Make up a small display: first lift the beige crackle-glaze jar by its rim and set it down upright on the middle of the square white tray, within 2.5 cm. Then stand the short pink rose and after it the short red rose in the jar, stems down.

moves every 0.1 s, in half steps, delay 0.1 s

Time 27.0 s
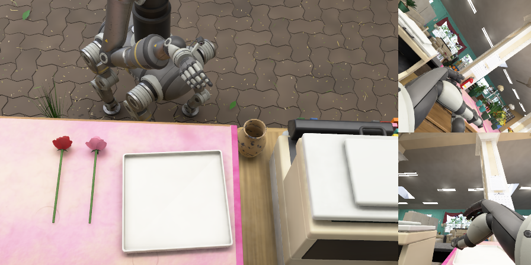C559 R527780465567528431478419446056t513506605i517575606m503575606r490576602l477577591e443832534 L559742538407483467466503594081t513510603i518411604m503411605r489410602l476412586e589813625

R537572541503478532500t501511500i500496500m500496500e454484492
R539572537501478532500t500501500i500498500m500498500l500498501e463482483
R541574531501476532500t500501500m500498500r500498500l500498500e471480471
R547574522503476532500t500502500i500501500m500499500r500498500l500497500e483480459
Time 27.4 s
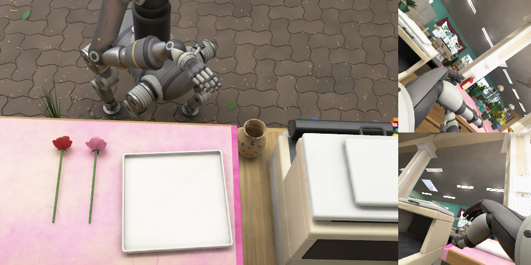C559 R535796474569544442506417444051t513509605i517573606m504572606r490573602l477575592e434829533 L559742539407483467466503594081t513510603i518411604m503411605r489410602l476412586e589813625

R554572514501478530500t500510499i500498499m500497499r500498500e500480450
R558572508501478532500t500501500i500501500m500498500
R560574504501478532500i500498500m500498500r500498500l500499500
R562574502501478532500t500499500r500497500l500498500
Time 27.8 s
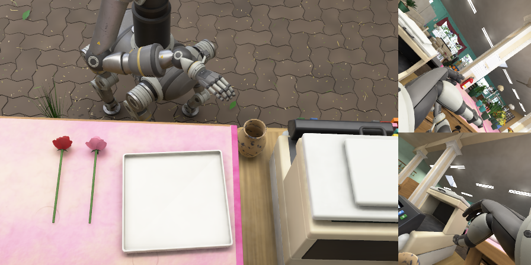C559 R546813477565561454534423447046t513513604i517573606m504570605r490571602l477572592e433825523 L559742538407483467466503594081t513510603i518411604m503411605r489410602l476412586e589813625

R562574502501478530500t500507499i500495499m500498499l500498500
R560572500503478530500t500501500i501500500m500498500
R556574498503482526500i500498500m500498500r500498500l500498500
R548574496501486520500t500501500i500498500m500500501
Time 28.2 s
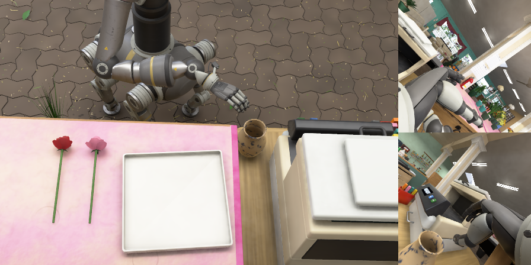C559 R559829478556575464558434453042t513515604i518570605m504568605r490568602l477570592e441822512 L559742538407483467466503594081t513510603i518411604m503411605r489410602l476412586e589813625

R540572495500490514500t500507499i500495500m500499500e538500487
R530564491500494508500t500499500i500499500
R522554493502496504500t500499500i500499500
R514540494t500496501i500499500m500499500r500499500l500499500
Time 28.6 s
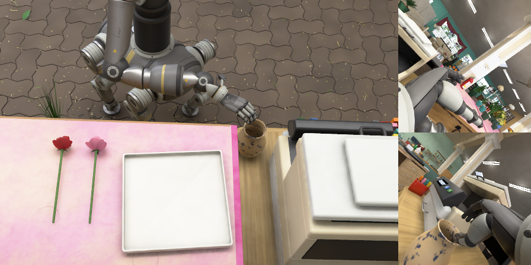C559 R567844477551580468567439457038t513516604i518567605m504567605r490567602l477568592e450822509 L559742538407483467466503594081t513510603i518411604m503411605r489410602l476412586e589813625

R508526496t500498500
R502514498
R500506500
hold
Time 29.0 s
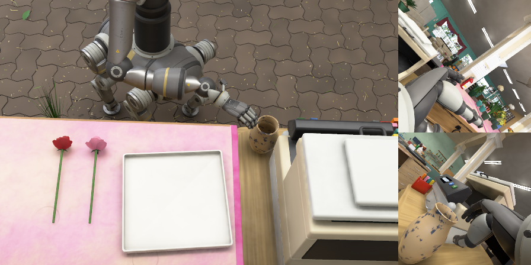C559 R569849476551580468568440457040t513513604i517566605m504566605r490566602l477568592e452823511 L559742538407483467466503594081t513510603i518411604m503411605r489410602l476412586e589813625

hold
hold
R504500502
R510500506i500499500m500499500r500499500
R518500513
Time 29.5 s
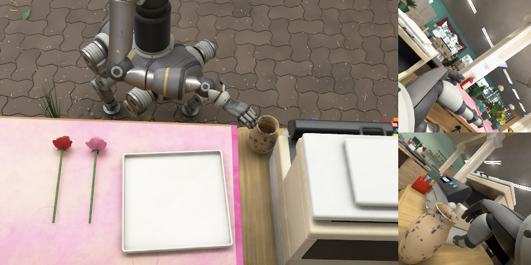C559 R569849476551580468567440457040t513513604i517565605m504566605r490566602l477567592e453824511 L559742538407483467466503594081t513510603i518411604m503411605r489410602l476412586e589813625

R525500519498500500500t500501500i500498500m500499500r500499500l500498500
R531502525t500503500r500499500
R533506525t501509499i500496499m500498499r500497500l500497500
R531514521t500502500i500498500m500497500
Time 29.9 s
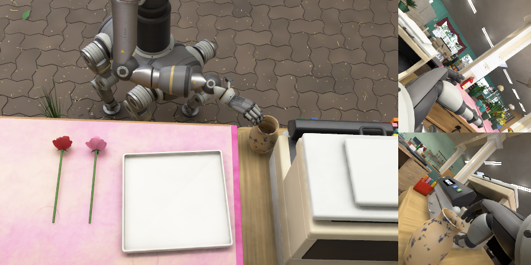C559 R575850481551580468567440458037t513515604i517563605m504565605r490565602l477566592e457826514 L559742538407483467466503594081t513510603i518411604m503411605r489410602l476412586e589813625

R526518515t500503500i500497500m500499500l500498500
R516522509t500509499i500494500m500497500
R510522502t500500501i500499500m500498500r500499500l500499500
R506520500t500501500i500499500
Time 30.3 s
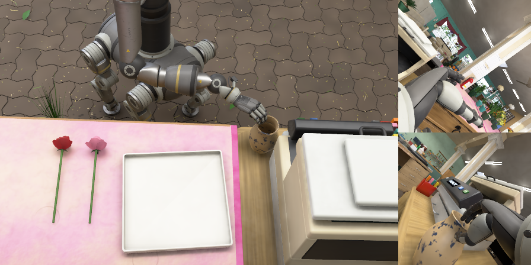C559 R579854483551580468567440458025t513523604i517558605m504562605r490562602l477564592e463828518 L559742538407483467466503594081t513510603i518411604m503411605r489410602l476412586e589813625

R502514498t500495500i500503500
R500508500t500497500
R500504500
hold
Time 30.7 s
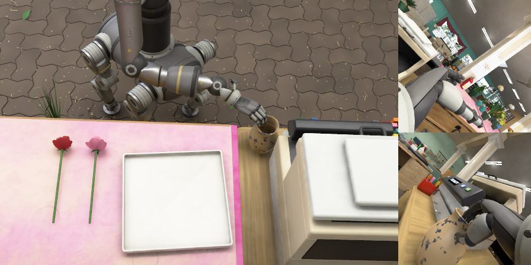C559 R580856483551580468567440458029t513519604i517561605m504561605r490562602l477563592e464829520 L559742538407483467466503594081t513510603i518411604m503411605r489410602l476412586e589813625

hold
Rt500501500i500499500m500499500r500499500l500498500
Rt500505500i500496500m500496500r500495500l500495500
Rl500495500
Rt500504500i500496500m500496500r500495500l500495500
Rt500504500i500496500m500496500r500495500l500495500
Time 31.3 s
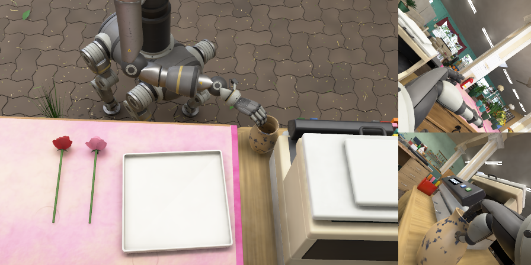C559 R580856483551580468567440458022t513522604i517557605m504557605r490557602l476558592e464829520 L559742538407483467466503594081t513510603i518411604m503411605r489410602l476412586e589813625

Ri500496500m500496500r500495500l501495500
Rt500503500i500496500m500496500r500495500l501500500
Rt500504500i500496500m500496500r500495500
Ri500495500m500496500r500495500
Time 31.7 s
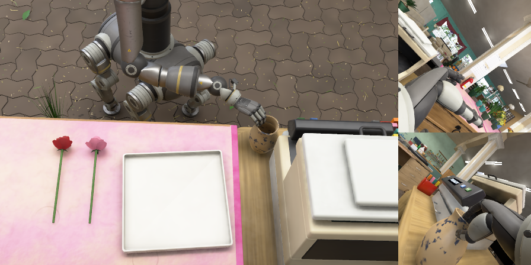C559 R580856483551580468567439458014t513526604i517552605m504552605r490551602l477556592e464829520 L559742538407483467466503594081t513510603i518411604m503411605r489410602l476412586e589813625

Rt500504500i500495500m500496500r499500500
Rt500504500i500498500m500496500
Rt499504500i500501500m500496500
Rt499499500m500495500
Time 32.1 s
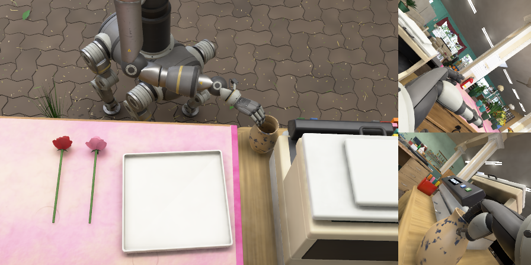C559 R580856483551580468567440458007t513530605i517551606m504547605r489551603l477557592e464829520 L559742538407483467466503594081t513510603i518411604m503411605r489410602l476412586e589813625

Rm500495500
Rt500508497i500495498m500499499r501498499
Rt502522491i500488495m500497497r501497499l500499500
Rt504532484i499482493m500493495r501495498l500498500
Rt505535481i499481492m500490495
Rt505533481i499480491l501497499
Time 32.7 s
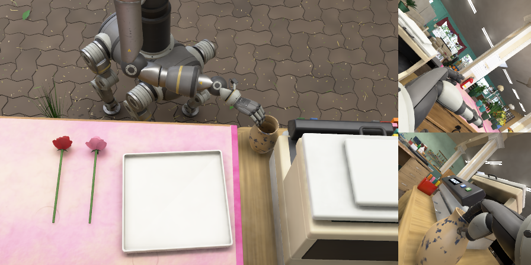C559 R580856483551580468568440457004t513532604i517550605m503546605r490551602l477557592e464829520 L559742538407483467466503594081t513510603i518411604m503411605r489410602l476412586e589813625

R502496498m501490494r500494498
R500488498m502489494e498494490
R500474500l500498500e495492484
R498458500498500498500e493490482
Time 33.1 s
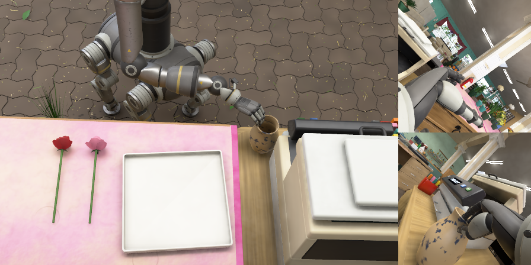C559 R580856483550580468568441457001t513533604i519549605m502545605r489551602l477555591e464828519 L559742538407483467466503594081t513510603i518411604m503411605r489410602l476412586e589813625

R496450504e491490480
R496444504e493488480
R496452502e495490482
R498462502t503531482m501490494r501493497l500499500e496490486
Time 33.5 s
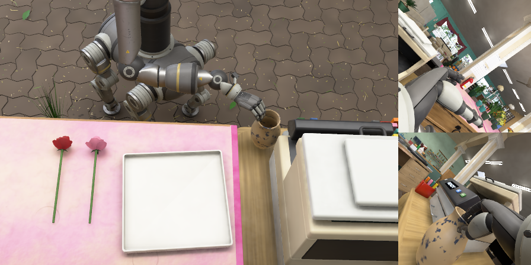C559 R579847484550580468568440457001t514533604i519549605m503545605r489551602l477554591e462826514 L559742538407483467466503594081t513510603i518411604m503411605r489410602l476412586e589813625

R498478502
R500486500498500498500
R500494502
hold
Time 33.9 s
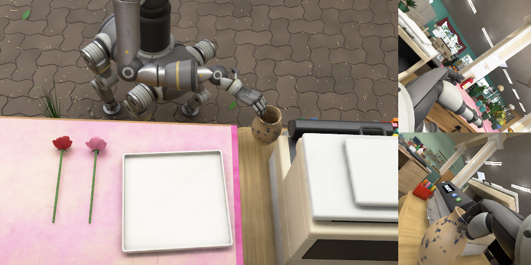C559 R579842484551580468568440457001t514533604i519548605m504545605r490551602l477554591e462824512 L559742538407483467466503594081t513510603i518411604m503411605r489410602l476412586e589813625

hold
hold
R496492500
R494484500
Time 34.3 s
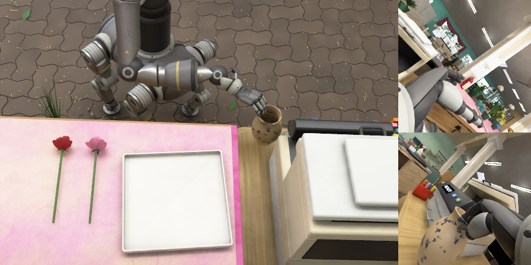C559 R579841484551580468568440458001t514533604i519548605m504545605r490551602l477554591e462824512 L559742538407483467466503594081t513510603i518411604m503411605r489410602l476412586e589813625

R488470500
R484456499498502498500
R476440499498504498500l501498500
R470424499
